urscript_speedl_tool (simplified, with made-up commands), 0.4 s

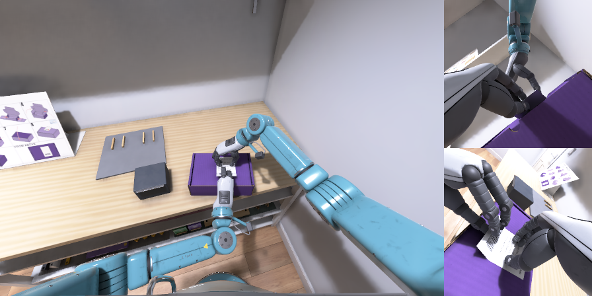R 16 532 397, 0 100 0, -100 0 8, 30, tips 15 24 124, 21 69 126, 4 69 125. L 16 521 338, 0 47 88, 0 88 -47, 4, tips 16 -34 125, 21 -52 125, 5 -53 125. Base. Head 0 48. Camera 1426, 0 74 67, 100 0 0

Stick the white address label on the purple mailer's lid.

right: speedl(in_tool([0.000, 0.000, 0.000, 0.00, 0.00, 0.00]), a=5)
right: rq_move(170)
right: set_thumb([-0.003, 0.000, -0.001])
right: set_index([0.000, 0.000, 0.000])
right: set_middle([0.000, 0.000, 0.000])
left: speedl(in_tool([-0.022, 0.011, -0.049, 0.00, 0.00, 0.00]), a=5)
left: rq_move(193)
left: set_thumb([-0.003, 0.028, -0.001])
left: set_index([0.000, -0.027, 0.000])
left: set_middle([0.000, -0.025, 0.000])
set_base([0.000, 0.000, 0.000])
set_head([0.00, 0.00])
